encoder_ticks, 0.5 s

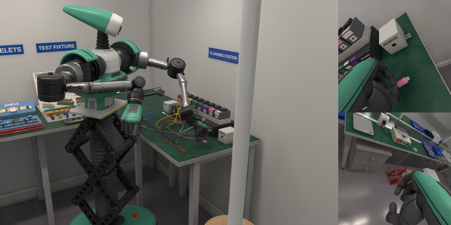R joints 97 78 -99 130 -123 108 -57, 377 -359 251, 0 0 -100, 26 -97 0, 8, tips 18 30 107, 18 64 108, 6 44 74, -10 40 66, -21 39 60. L joints 80 29 -115 88 -130 86 -42, 486 191 31, 1 0 -100, -42 -91 0, 0, tips 18 -39 106, 19 -54 108, 7 -43 71, -10 -40 63, -21 -40 57. Torso joints 344. Base. Camera 935 -1410 763, -35 88 -32, 93 37 0
3146,2937,927,3528,653,3276,1398,8,18,30,107,18,64,108,6,44,74,-10,40,66,-21,39,60,2956,2383,745,3051,573,3022,1572,0,18,-39,106,19,-54,108,7,-43,71,-10,-40,63,-21,-40,57,344,0,0,2048

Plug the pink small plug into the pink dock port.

3146,2937,927,3528,653,3275,1398,8,18,30,107,17,63,108,6,44,74,-10,40,66,-21,39,60,2970,2432,805,3066,676,3149,1712,0,19,-47,102,21,-45,103,7,-43,70,-10,-41,62,-21,-40,55,344,0,0,2048
